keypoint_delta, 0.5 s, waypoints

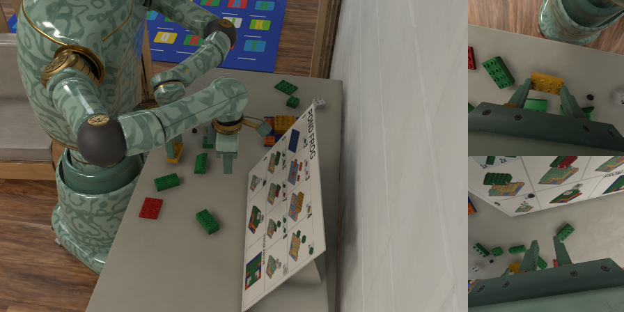R -14 889 847, 0 100 0, -4 0 -100, 30. L -167 1003 1020, 0 100 -1, 21 1 98, 57. Base. Camera 1790, 0 71 70, 100 0 0

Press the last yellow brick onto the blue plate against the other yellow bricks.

R501500499498500503499501503 L593458521463499490538500513 B500500500
